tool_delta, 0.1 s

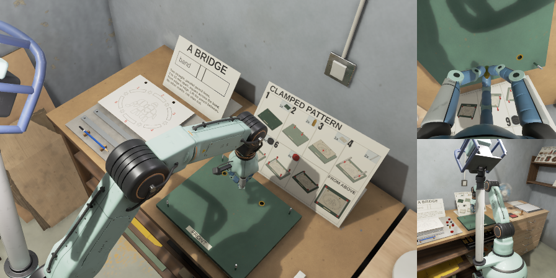R 109 1040 675, -2 100 1, 5 -1 100, 6, tips 0 -11 146, 11 6 146, -9 5 146. Base. Camera 1147, 1 78 63, 100 -1 0

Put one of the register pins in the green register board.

R446479515500499500494t500513493i484491490m516492490
